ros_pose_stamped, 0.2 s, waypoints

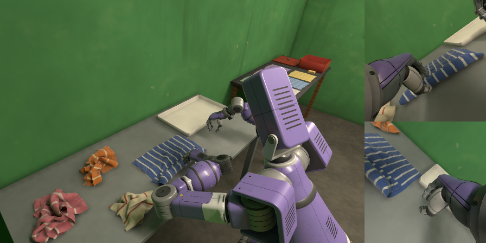R 539 -289 942, 0 0 -100, 98 21 0, 25, tips 15 27 124, 21 67 125, 4 67 125, -13 68 122. L 468 4 917, 44 -1 -90, -90 2 -44, 25, tips 15 -27 124, 21 -67 126, 4 -67 126, -12 -68 122. Base. Camera 5 653 1702, 53 -64 -56, -75 -66 5
right_pose: {position: {x: 0.5390, y: -0.2890, z: 0.9417}, orientation: {x: -0.629, y: -0.777, z: -0.001, w: 0.001}}
right_gripper: {position: 0.0252}
right_thumb: {thumb_x: 0.0148, thumb_y: 0.0267, thumb_z: 0.1241}
right_index: {index_x: 0.0211, index_y: 0.0668, index_z: 0.1252}
right_middle: {middle_x: 0.0042, middle_y: 0.0670, middle_z: 0.1251}
right_ring: {ring_x: -0.0126, ring_y: 0.0675, ring_z: 0.1217}
left_pose: {position: {x: 0.4684, y: 0.0036, z: 0.9167}, orientation: {x: -0.680, y: 0.698, z: -0.161, w: 0.157}}
left_gripper: {position: 0.0254}
left_thumb: {thumb_x: 0.0147, thumb_y: -0.0266, thumb_z: 0.1244}
left_index: {index_x: 0.0210, index_y: -0.0668, index_z: 0.1256}
left_middle: {middle_x: 0.0041, middle_y: -0.0670, middle_z: 0.1256}
left_ring: {ring_x: -0.0123, ring_y: -0.0681, ring_z: 0.1218}
base: {forward: 0.0000, left: 0.0000, turn_left: 0.000}

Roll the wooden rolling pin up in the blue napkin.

right_pose: {position: {x: 0.5396, y: -0.2951, z: 0.9423}, orientation: {x: -0.609, y: -0.793, z: -0.001, w: 0.000}}
right_gripper: {position: 0.0251}
right_thumb: {thumb_x: 0.0149, thumb_y: 0.0272, thumb_z: 0.1241}
right_index: {index_x: 0.0211, index_y: 0.0669, index_z: 0.1251}
right_middle: {middle_x: 0.0042, middle_y: 0.0662, middle_z: 0.1250}
right_ring: {ring_x: -0.0126, ring_y: 0.0669, ring_z: 0.1217}
left_pose: {position: {x: 0.4614, y: -0.0110, z: 0.9093}, orientation: {x: -0.678, y: 0.695, z: -0.171, w: 0.167}}
left_gripper: {position: 0.0252}
left_thumb: {thumb_x: 0.0148, thumb_y: -0.0265, thumb_z: 0.1244}
left_index: {index_x: 0.0210, index_y: -0.0662, index_z: 0.1256}
left_middle: {middle_x: 0.0042, middle_y: -0.0663, middle_z: 0.1255}
left_ring: {ring_x: -0.0122, ring_y: -0.0675, ring_z: 0.1217}
base: {forward: 0.0000, left: -0.0002, turn_left: 0.000}
